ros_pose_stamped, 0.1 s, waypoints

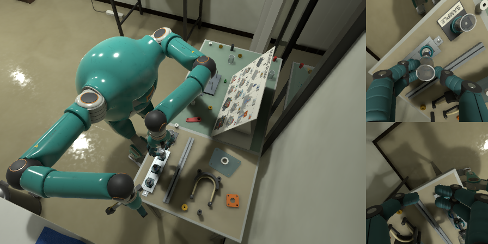R 458 -393 117, 0 0 -100, -98 22 0, 24, tips 0 -21 130, 12 20 131, -12 20 131. L 396 -174 113, -1 0 -100, 47 88 0, 23, tips 0 20 145, 12 -20 146, -12 -20 147. Base. Camera 690 -416 965, -30 41 -86, 81 59 0
right_pose: {position: {x: 0.4581, y: -0.3932, z: 0.1174}, orientation: {x: -0.626, y: 0.780, z: 0.000, w: 0.001}}
right_gripper: {position: 0.0238}
right_thumb: {thumb_x: 0.0000, thumb_y: -0.0209, thumb_z: 0.1295}
right_index: {index_x: 0.0115, index_y: 0.0199, index_z: 0.1306}
right_middle: {middle_x: -0.0115, middle_y: 0.0200, middle_z: 0.1311}
left_pose: {position: {x: 0.3959, y: -0.1735, z: 0.1131}, orientation: {x: -0.242, y: -0.970, z: 0.000, w: 0.006}}
left_gripper: {position: 0.0228}
left_thumb: {thumb_x: 0.0000, thumb_y: 0.0199, thumb_z: 0.1449}
left_index: {index_x: 0.0115, index_y: -0.0197, index_z: 0.1460}
left_middle: {middle_x: -0.0115, middle_y: -0.0202, middle_z: 0.1466}
base: {forward: 0.0000, left: 0.0000, turn_left: 0.000}

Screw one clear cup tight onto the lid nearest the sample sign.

right_pose: {position: {x: 0.4581, y: -0.3922, z: 0.1174}, orientation: {x: -0.629, y: 0.777, z: 0.002, w: 0.001}}
right_gripper: {position: 0.0231}
right_thumb: {thumb_x: 0.0000, thumb_y: -0.0200, thumb_z: 0.1295}
right_index: {index_x: 0.0115, index_y: 0.0192, index_z: 0.1307}
right_middle: {middle_x: -0.0115, middle_y: 0.0202, middle_z: 0.1311}
left_pose: {position: {x: 0.3859, y: -0.1685, z: 0.1031}, orientation: {x: -0.246, y: -0.969, z: 0.000, w: 0.006}}
left_gripper: {position: 0.0088}
left_thumb: {thumb_x: 0.0000, thumb_y: 0.0048, thumb_z: 0.1395}
left_index: {index_x: 0.0115, index_y: -0.0080, index_z: 0.1423}
left_middle: {middle_x: -0.0115, middle_y: -0.0062, middle_z: 0.1416}
base: {forward: -0.0001, left: 0.0002, turn_left: 0.000}
